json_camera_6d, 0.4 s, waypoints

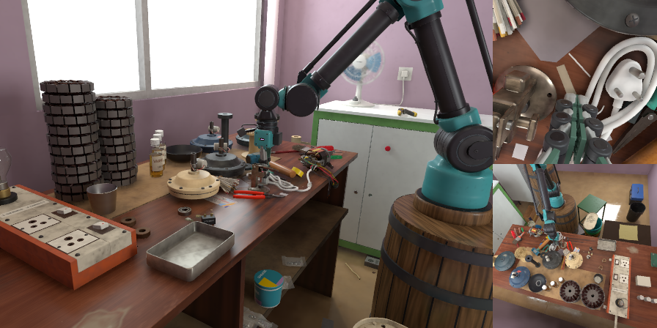R 57 44 1111, -3 95 31, 39 -27 88, 0. Camera 1152, 4 -95 -30
{"arm": {"position": [0.057, 0.044, 1.111], "rotation": [-0.919, -0.149, 0.366, 0.394, -0.271, 0.878], "gripper": 0.000}}

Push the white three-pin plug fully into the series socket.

{"arm": {"position": [0.057, 0.042, 1.108], "rotation": [-0.918, -0.148, 0.368, 0.395, -0.266, 0.879], "gripper": 0.000}}
